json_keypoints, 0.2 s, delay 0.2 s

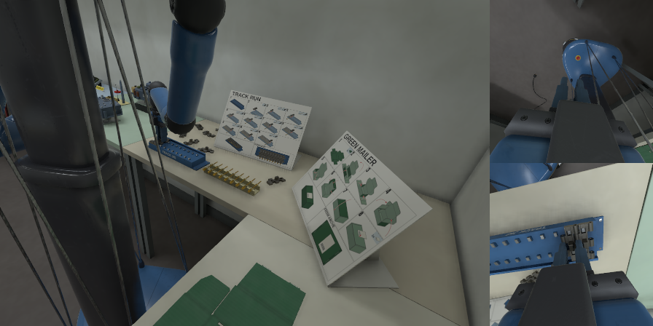R 485 61 59, 0 0 -100, 49 87 0, 18. L 185 220 89, 0 0 -100, 0 -100 0, 17. Base. Camera -523 -369 547, 87 3 -49, 8 -99 9
{"right": {"points": [484.9, 61.9, 179.5, 475.9, 44.7, 59.5, 494.6, 78.0, 59.4]}, "left": {"points": [185.4, 220.0, 208.7, 185.2, 201.4, 88.7, 185.2, 238.5, 88.7]}, "base": [0.0, 0.0, 0.000]}

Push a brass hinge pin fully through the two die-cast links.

{"right": {"points": [481.5, 59.3, 203.8, 473.4, 41.9, 83.8, 492.1, 75.2, 83.9]}, "left": {"points": [185.2, 219.8, 208.7, 185.1, 201.3, 88.7, 185.1, 238.4, 88.8]}, "base": [-0.1, -0.1, 0.000]}
